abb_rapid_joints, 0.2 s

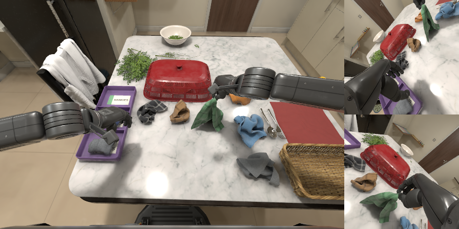R joints 89 54 -98 119 42 -61 71, 491 -177 202, 12 2 -99, 98 15 12, 0, tips 15 49 120, 23 59 126, 4 52 123, -13 51 122, -28 53 109. L joints 65 67 -79 140 45 -65 53, 351 178 174, 0 0 -100, -91 42 0, 50, tips 15 -14 125, 21 -79 125, 4 -79 125, -13 -80 121, -27 -82 109. Torso joints 320. Base. Head 0 52. Camera 77 0 643, 60 0 -80, 0 -100 0
T_ROB_R: MoveAbsJ [89.0,54.1,-98.3,119.1,42.3,-61.2,70.9], vmax, fine, tool0;
T_ROB_R: g_MoveTo 0.0;
T_ROB_R: Set_thumb [15.1,49.3,120.0];
T_ROB_R: Set_index [23.5,58.6,126.0];
T_ROB_R: Set_middle [4.1,52.0,123.0];
T_ROB_R: Set_ring [-12.5,51.1,122.0];
T_ROB_R: Set_little [-27.7,53.1,109.4];
T_ROB_L: MoveAbsJ [65.3,66.8,-78.8,139.7,44.9,-65.4,53.4], vmax, fine, tool0;
T_ROB_L: g_MoveTo 49.9;
T_ROB_L: Set_thumb [14.6,-14.3,124.6];
T_ROB_L: Set_index [21.0,-79.0,125.4];
T_ROB_L: Set_middle [3.8,-79.3,125.4];
T_ROB_L: Set_ring [-12.8,-80.4,121.5];
T_ROB_L: Set_little [-27.5,-81.9,109.1];
Set_torso [319.7];
Set_base [0.0,0.0,0.0];
Set_head [0.0,51.9];

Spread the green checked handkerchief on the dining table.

T_ROB_R: MoveAbsJ [91.4,55.4,-96.1,123.5,43.5,-63.8,71.0], vmax, fine, tool0;
T_ROB_R: Set_thumb [18.5,68.0,109.8];
T_ROB_R: Set_index [20.3,40.0,118.3];
T_ROB_R: Set_middle [4.4,48.1,121.0];
T_ROB_R: Set_ring [-12.6,51.0,122.0];
T_ROB_R: Set_little [-27.7,52.5,109.4];
T_ROB_L: g_MoveTo 50.3;
T_ROB_L: Set_thumb [14.5,-14.2,124.6];
T_ROB_L: Set_index [21.0,-79.6,125.9];
T_ROB_L: Set_middle [3.8,-78.7,125.0];
T_ROB_L: Set_ring [-12.8,-80.2,121.5];
T_ROB_L: Set_little [-27.5,-82.1,109.1];
Set_base [0.1,0.0,0.0];
Set_head [-0.1,51.8];
